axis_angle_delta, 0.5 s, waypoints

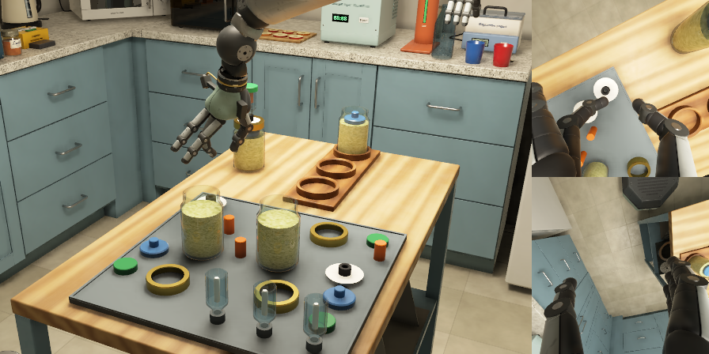R 492 -321 333, 0 0 -100, 0 100 0, 126, tips 0 -75 145, 23 74 147, 0 74 147, -23 74 147. L 702 450 134, 22 -8 -97, -32 -95 1, 34, tips 0 27 145, 23 -103 129, 0 -25 146, -23 -102 129. Base. Camera -106 1401 615, 54 -74 -40, -80 -60 1

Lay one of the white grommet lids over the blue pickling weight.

right position: 0.0 0.0 0.0
left position: 0.8 3.7 -7.0; rotation: 0.18 -0.18 0.97 1.9; gripper: 3.5; thumb: 0.0 0.0 0.0; index: 0.0 0.0 0.0; middle: 0.0 0.0 0.0; ring: 0.0 0.1 0.1
base: 0.0 0.0 0.0
